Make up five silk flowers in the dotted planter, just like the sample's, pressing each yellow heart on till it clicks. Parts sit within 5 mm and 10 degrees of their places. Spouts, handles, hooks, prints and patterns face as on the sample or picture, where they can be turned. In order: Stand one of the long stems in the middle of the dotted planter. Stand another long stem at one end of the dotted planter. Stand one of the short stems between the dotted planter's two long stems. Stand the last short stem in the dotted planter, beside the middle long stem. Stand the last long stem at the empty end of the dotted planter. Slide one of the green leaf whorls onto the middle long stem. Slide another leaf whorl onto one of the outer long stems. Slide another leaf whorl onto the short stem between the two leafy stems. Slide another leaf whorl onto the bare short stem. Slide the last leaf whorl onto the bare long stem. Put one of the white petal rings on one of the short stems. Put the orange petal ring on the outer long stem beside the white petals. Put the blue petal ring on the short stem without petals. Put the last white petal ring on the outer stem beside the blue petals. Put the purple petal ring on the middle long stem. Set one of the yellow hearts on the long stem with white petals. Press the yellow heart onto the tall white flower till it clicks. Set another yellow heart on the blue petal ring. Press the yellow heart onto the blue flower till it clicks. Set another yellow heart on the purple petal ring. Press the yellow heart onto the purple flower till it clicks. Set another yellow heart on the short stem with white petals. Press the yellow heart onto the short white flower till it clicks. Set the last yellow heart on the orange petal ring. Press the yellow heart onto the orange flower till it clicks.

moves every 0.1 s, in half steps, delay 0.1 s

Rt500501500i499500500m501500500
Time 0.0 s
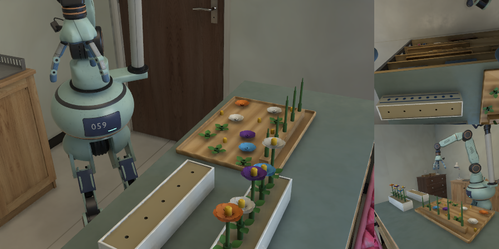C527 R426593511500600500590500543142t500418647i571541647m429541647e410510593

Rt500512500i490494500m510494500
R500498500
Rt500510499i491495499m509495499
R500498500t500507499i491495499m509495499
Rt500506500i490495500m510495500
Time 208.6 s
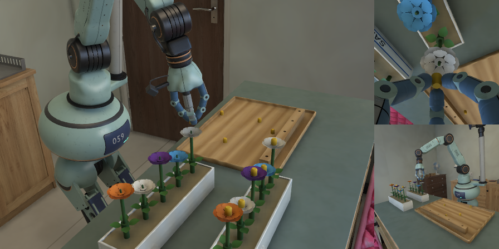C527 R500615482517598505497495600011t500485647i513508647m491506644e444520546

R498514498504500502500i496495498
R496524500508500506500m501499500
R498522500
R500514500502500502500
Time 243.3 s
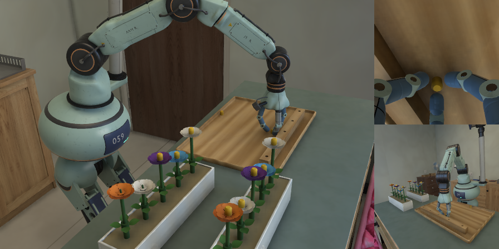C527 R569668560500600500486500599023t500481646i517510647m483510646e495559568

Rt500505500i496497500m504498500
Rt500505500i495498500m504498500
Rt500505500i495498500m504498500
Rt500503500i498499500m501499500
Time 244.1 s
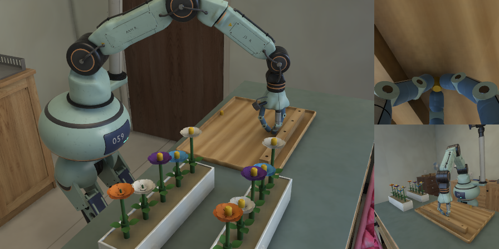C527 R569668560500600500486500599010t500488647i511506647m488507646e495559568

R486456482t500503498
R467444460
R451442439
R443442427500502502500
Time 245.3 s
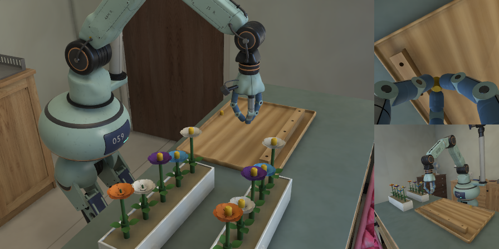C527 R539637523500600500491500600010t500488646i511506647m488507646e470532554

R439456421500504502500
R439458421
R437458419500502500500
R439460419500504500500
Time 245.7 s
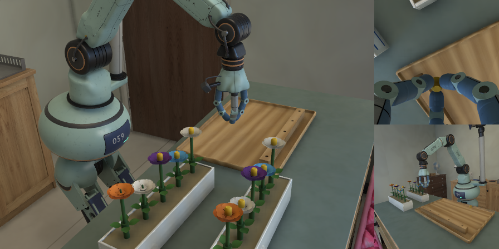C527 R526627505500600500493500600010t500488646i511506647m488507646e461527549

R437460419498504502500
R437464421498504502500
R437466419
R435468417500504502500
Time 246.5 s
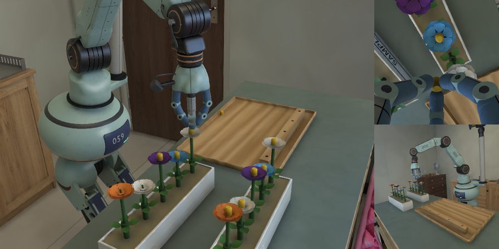C527 R498612469500600501498499600010t500488646i511506647m488507646e450527537

R433488415498504500500
R433500415500504500500
R435512415
R441534423498502502500
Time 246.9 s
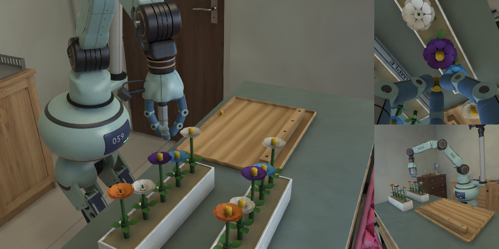C527 R483609450500600500501499600010t500488646i511506647m488507646e446532527

R451554437498504502500
R469562460
R486556482
R496534496
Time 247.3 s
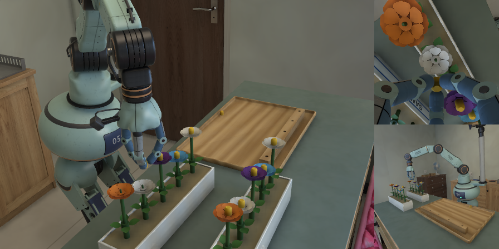C527 R473620436500600500503500600010t500488646i511506647m488507646e444541516

hold
R500500500
hold
R500502500
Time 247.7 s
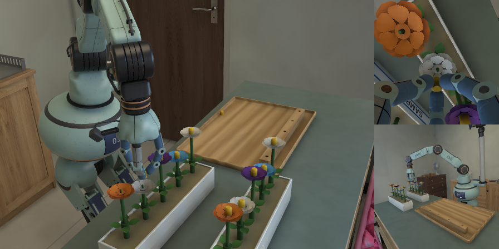C527 R472624435500600500503500600010t500488646i511506647m488507646e444542515

R496510500504500498500
R492520498506500496500
R492520496504500496500
R498514498502500498500
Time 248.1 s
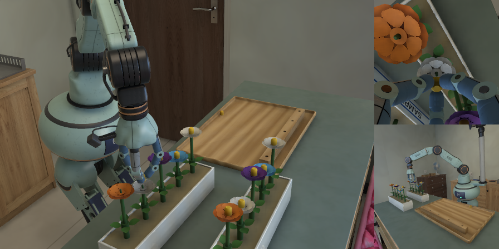C527 R471627435501600503503497600010t500488646i511506647m488507646e443543514

hold
hold
R500500500i496497497
hold
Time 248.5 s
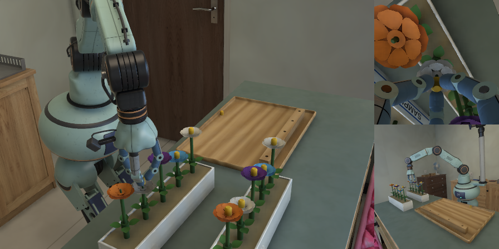C527 R471628435502600503503497600010t500488646i511506647m488507646e443544513

hold
R500502500
R500504502
R500512502
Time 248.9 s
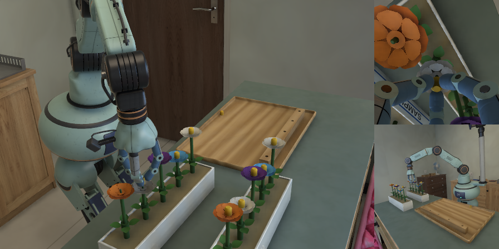C527 R471628435502600503503497600010t500488646i511506646m488507646e443544513

R500518500
R500514500
hold
hold
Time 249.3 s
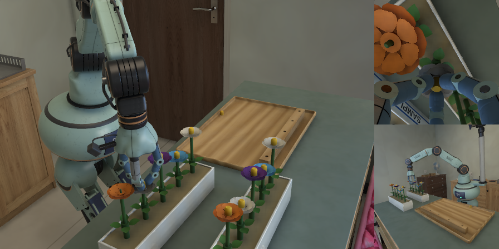C527 R471631435502600503503497600010t500488646i511506646m488507646e443544513

Rt500502499i497498498m503498498
Rt500501500i499499500m501499500
Rt500499500i501501500m499501500
Rt500497500i502502500m497502500
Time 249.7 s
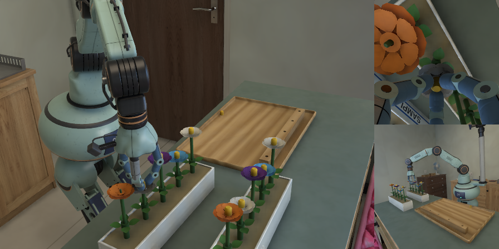C527 R471631435502600503503497600011t500487646i512506646m487507646e443544513

hold
hold
R500498500t500498500i502501500
R500486502496500502500
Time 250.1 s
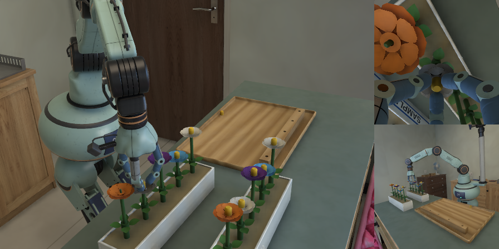C527 R471631435502600503503497600017t500484646i513508646m485509646e443544513

R502474502494500504500t500504501i497498501m503498501
R502478502i497498501
R500492500498500502500t500505500i496498500m504498500
Rt500506500i495497500m505497500
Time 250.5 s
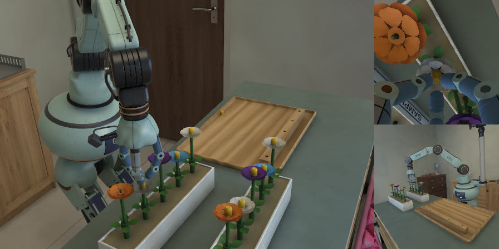C527 R471627436500600500503500600012t500487647i512507647m487508647e443542515

Rt500506500i495497500m505497500
Rt500505500i495498500m505497500
R500502500t500505499i495497499m505497499
R500512500t500502499i498499499m502499499
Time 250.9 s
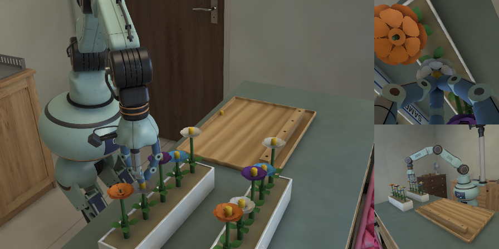C527 R471627435500600500503500600001t500493647i508505647m492505647e443542515

R500520500t500505498i494496497m506497497
R500524500
R500530502t500507496i492495495m508495495
R500536502t500507497
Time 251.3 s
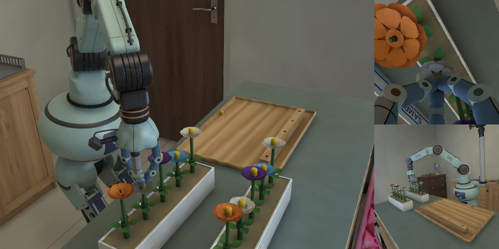C527 R471629435500600499503501600000t500494647i507505647m493505647e444542514

R500538500
R500540498
R500536500
R500514500
R500488500
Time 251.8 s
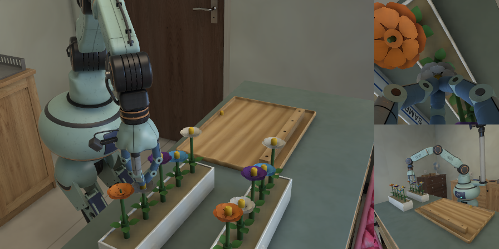C527 R471629436500600499503501600000t500496646i507506647m492506647e444542514

R500462500
R500444502i492494496
R500460502t500507496i491493495m509494495
R500486500t500508496i490493494m510493495
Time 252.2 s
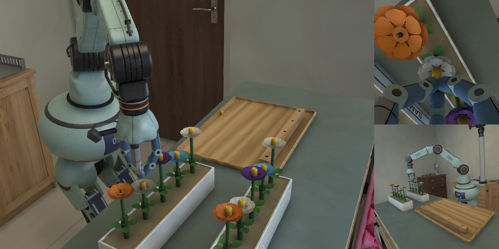C527 R471622436500600500503500600000t500495647i506505647m493505646e443541516

R500500498t500509495i489492493m511493494
Ri488492493m511492493
R498498504m511493493
R492486520500502500500t500504497i494495495m506496495
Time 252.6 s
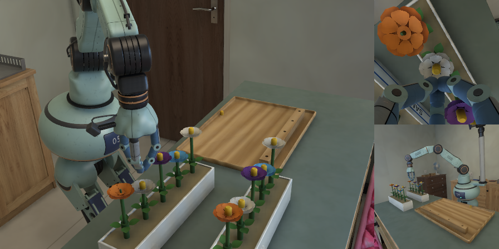C527 R471621436500600500503500600000t500495647i506505647m494505647e443540516

R487476540500504500500t500494499i503501498m497501498
R495478572500506500500t500487500i510505500m491505500
R509488596500510500500t500488500m491505501
R519500606500514500500
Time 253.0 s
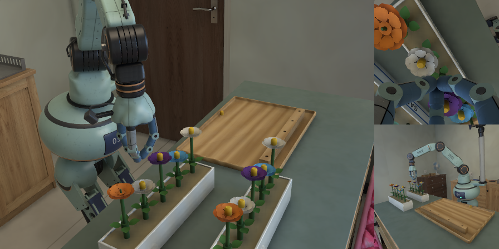C527 R469617445500600500506500600005t500489646i509505646m491505645e441532524

R527508608502516500500
R531514604502518500500
R533518602502520500500
R535520602502520500500
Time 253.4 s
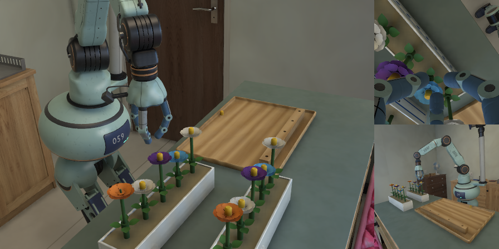C527 R475618468500600499518501598021t500481646i516509647m484509647e440521541

R537522604502518500500
R537522602502518500500
R537524600502520500500
R537526600502518500500
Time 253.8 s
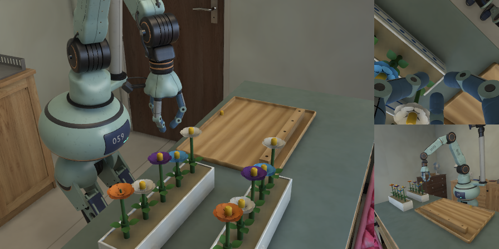C527 R482623491500600499532501595021t500481646i516509647m484509647e440516553

R539526599502518500500
R541526599500520500500
R541528597500520498500
R541530597502518498500
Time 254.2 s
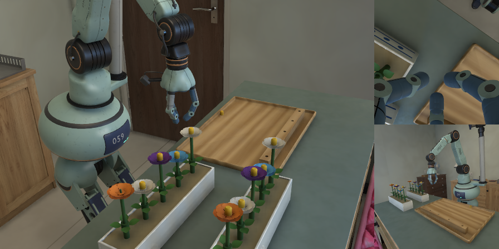C527 R491629513499600499546501589021t500481646i516509647m484509647e440514560

R541528597502518500500
R541528597502520500500
R541530597502520498500
R543532595502520498500
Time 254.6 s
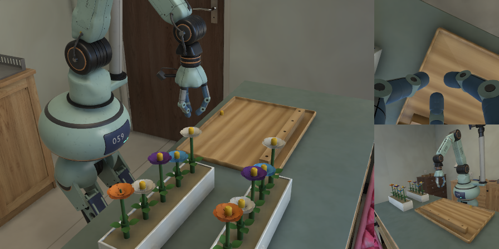C527 R500635534499600499558501581021t500481646i516509647m484509647e443514565

R543532595502518500500
R543532595502518500500
R545534597502520498500
R545534595502520498500
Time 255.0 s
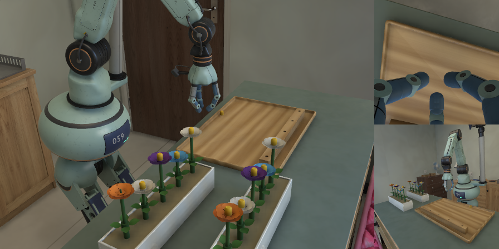C527 R509642556499600499569501572021t500481646i516509647m484509647e450517568

R543536595502520498500
R545536595502518498500
R545536593502518500500
R545538593502518500500
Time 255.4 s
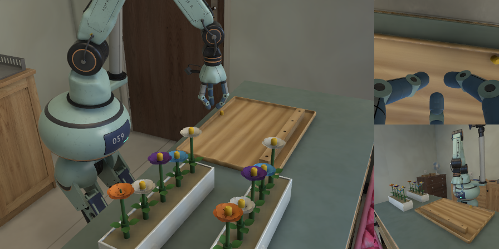C527 R518650577500600499579501561021t500481646i516509647m484509647e461521574

R541540587502514500500
R533538572502510498500
R525532550
R514518526
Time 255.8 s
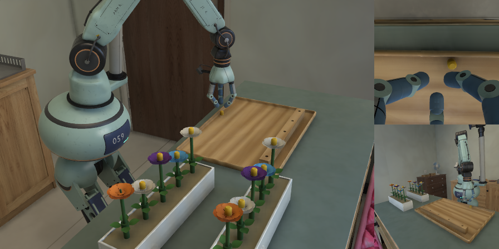C527 R526658595499600499585501552021t500481646i516509647m484509647e472529583

hold
hold
hold
hold
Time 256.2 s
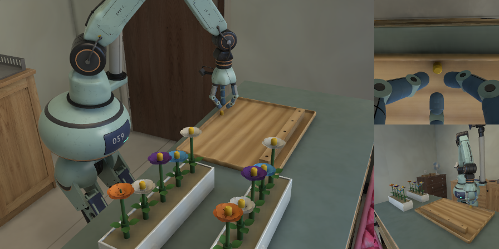C527 R528660599500600500585500552021t500481646i516509647m484509647e474531585

R502506500
R502512502
R502524502500502502500
R500534500
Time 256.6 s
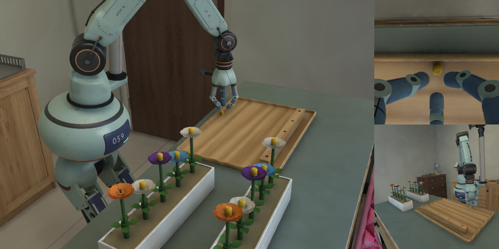C527 R528662599500600500585500552021t500481646i516509647m484509647e475532585

R500532500500500500500
R500522500
R500510500
hold
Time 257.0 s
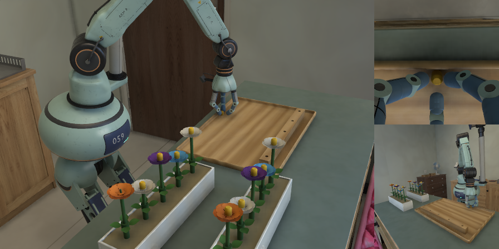C527 R528668599499600500586501552021t500481646i516509647m484509647e479535585

hold
Rt500505500i496498500m504498500
hold
Rt500501500i498499499m501499499
Rt500503498i494496497m505497497
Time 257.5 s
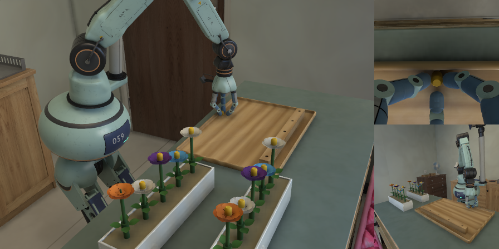C527 R528668599500600500586500551016t500484647i514509647m486508647e479535585

R498488496m505497497
R496466490t500504498
R490450470
R479446442i497495498
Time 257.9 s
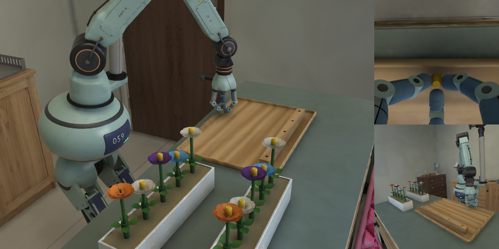C527 R528665598500600500586500552011t500485646i511508646m491505644e477533585

R471446420
R469448414
R467452412
R467456410
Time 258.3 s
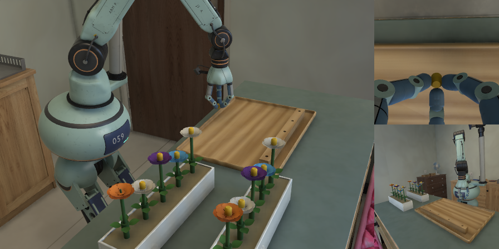C527 R523653582500600501586500551010t500485646i512508646m492505644e466525577

R467458406
R469460408
R467460408
R467460408
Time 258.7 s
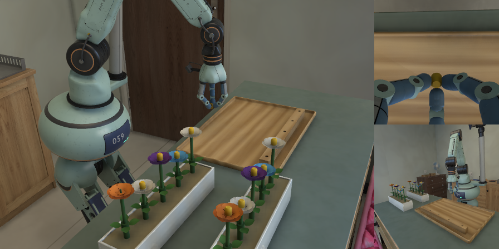C527 R515644562500600501586500552010t500485646i512508646m492505644e455519570

R467462406i498494498
R467462406498500500500
R467464406
R465466406
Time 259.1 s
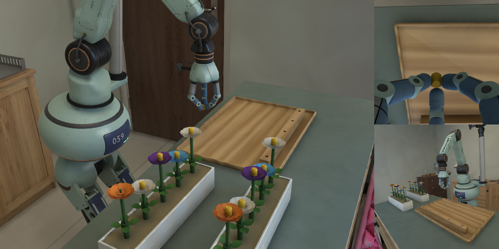C527 R508635542500600501586499552010t500485646i512507646m492505644e447515565

R467466404
R467466404
R467466404
R467468406
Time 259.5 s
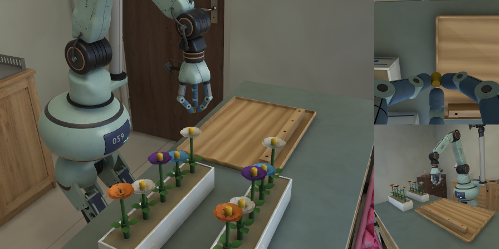C527 R501627521500600501586499552011t500484646i513507646m492505644e442515562

R465470406
R465470404
R465472404
R465472404
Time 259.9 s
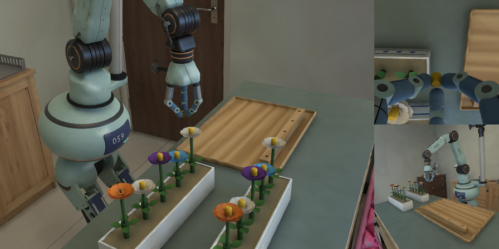C527 R493620500500600501586499552011t500484646i513507646m492505644e441516556

R467472404
R467474404
R465476404
R463478402
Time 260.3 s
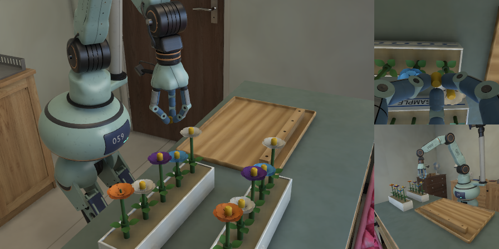C527 R486614479500600501586500551011t500484646i513507646m492505644e442519547

R465480402
R465480402
R465482402
R465486402
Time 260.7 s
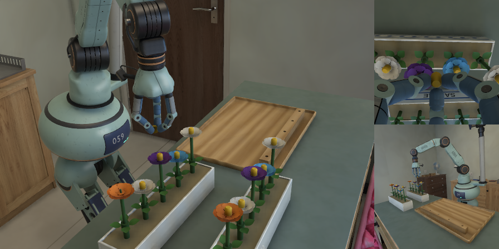C527 R478609458500600501586500552011t500484646i513507646m492505644e442526534

R465492402
R465496402
R465506402
R467518406
